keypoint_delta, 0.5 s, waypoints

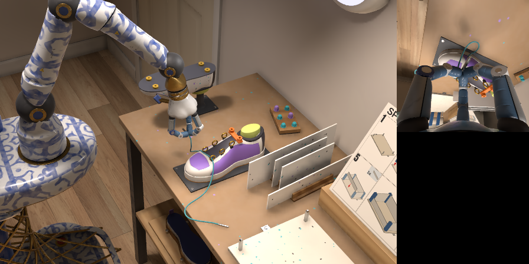R -5 1195 1402, 22 98 -4, 87 -18 46, 0, tips 0 -11 133, 9 5 132, -3 3 133. Base. Camera 1313, 1 65 76, 100 -2 0

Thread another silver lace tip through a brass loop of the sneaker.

R513529458574475489572463480t500504498i495497496m506496495 B500500500
